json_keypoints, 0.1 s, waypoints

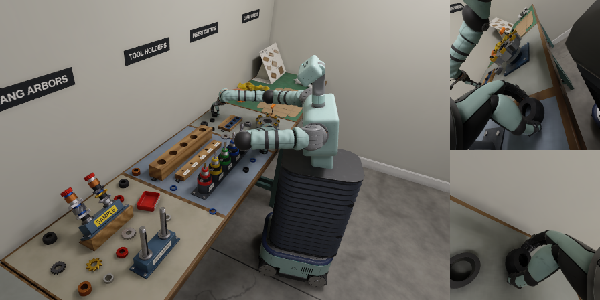R 696 -427 16, 0 0 -100, 71 -71 0, 50, tips 13 8 105, 20 71 105, 5 70 105. L 308 -63 16, 0 0 -100, -26 97 0, 42, tips 13 -12 105, 20 -67 105, 6 -67 105. Base. Camera 254 1501 1002, 15 -82 -55, -97 -22 6
{"right": {"points": [696.1, -427.2, 136.5, 671.1, -402.4, 16.5, 720.9, -452.1, 16.5], "thumb": [12.8, 7.8, 104.6], "index": [19.7, 71.3, 105.5], "middle": [5.5, 70.1, 105.2]}, "left": {"points": [308.2, -62.8, 136.4, 299.6, -32.5, 16.4, 315.8, -92.9, 16.3], "thumb": [12.8, -11.6, 104.6], "index": [19.8, -66.6, 105.3], "middle": [5.6, -66.7, 105.2]}, "base": [0.0, 0.0, 0.000]}

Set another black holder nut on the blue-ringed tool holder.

{"right": {"points": [696.2, -427.3, 136.6, 673.4, -404.5, 16.7, 718.8, -449.7, 16.6], "index": [19.6, 64.5, 105.5], "middle": [5.4, 65.6, 104.8]}, "left": {"points": [307.9, -62.4, 136.1, 301.0, -39.0, 16.1, 313.8, -86.3, 16.1], "thumb": [14.1, -32.7, 100.5], "index": [18.6, -56.1, 103.9], "middle": [5.4, -56.2, 103.0]}, "base": [-0.1, -0.1, -0.001]}
